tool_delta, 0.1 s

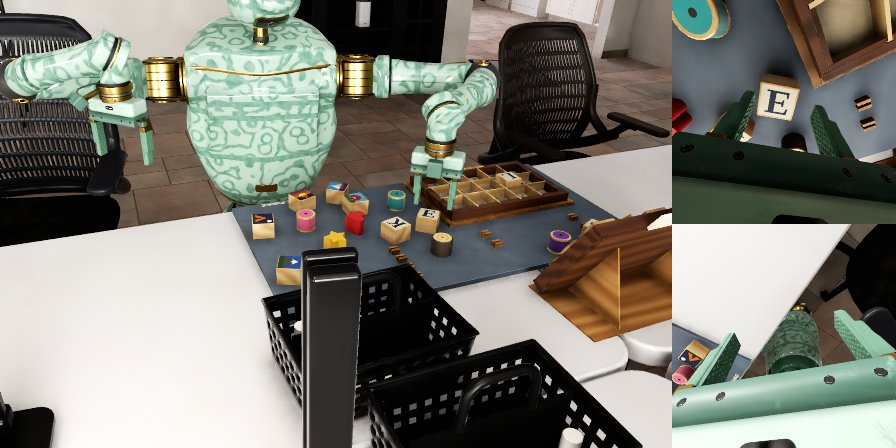R -435 487 1148, -1 100 -1, -93 0 38, 110. L 239 601 1185, 1 100 1, 94 -1 -33, 66. Base. Camera 681, 1 49 87, 100 -3 0

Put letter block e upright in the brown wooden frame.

R500500500 L491496501500499497500 B500500500
